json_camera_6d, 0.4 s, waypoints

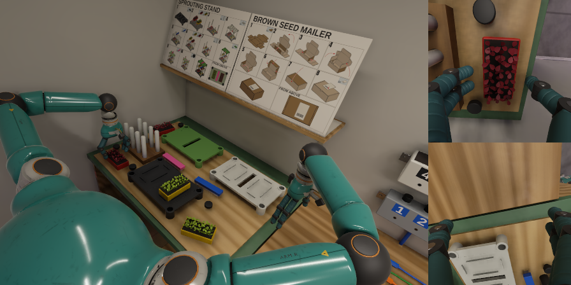R 253 228 846, -9 82 57, -80 28 -53, 126, tips 0 -75 146, 12 74 147, -12 74 147. L -427 40 1120, -8 82 56, -68 37 -63, 71, tips 0 45 146, 12 -44 147, -12 -44 147. Base. Camera 768, 8 -82 -57
{"right": {"position": [0.253, 0.228, 0.846], "rotation": [0.598, 0.497, -0.629, -0.797, 0.284, -0.533], "gripper": 0.126, "thumb": [0.000, -0.075, 0.146], "index": [0.012, 0.074, 0.147], "middle": [-0.012, 0.074, 0.147]}, "left": {"position": [-0.427, 0.040, 1.120], "rotation": [0.727, 0.436, -0.531, -0.682, 0.366, -0.633], "gripper": 0.071, "thumb": [0.000, 0.045, 0.146], "index": [0.012, -0.044, 0.147], "middle": [-0.012, -0.044, 0.147]}, "base": [0.000, 0.000, 0.000]}

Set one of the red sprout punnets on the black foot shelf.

{"right": {"position": [0.253, 0.227, 0.846], "rotation": [0.598, 0.497, -0.629, -0.797, 0.284, -0.533], "gripper": 0.126, "thumb": [0.000, -0.075, 0.146], "index": [0.012, 0.074, 0.147], "middle": [-0.012, 0.074, 0.147]}, "left": {"position": [-0.429, 0.069, 1.139], "rotation": [0.720, 0.440, -0.536, -0.689, 0.362, -0.628], "gripper": 0.062, "thumb": [0.000, 0.040, 0.146], "index": [0.012, -0.039, 0.147], "middle": [-0.012, -0.039, 0.147]}, "base": [0.000, 0.000, 0.000]}
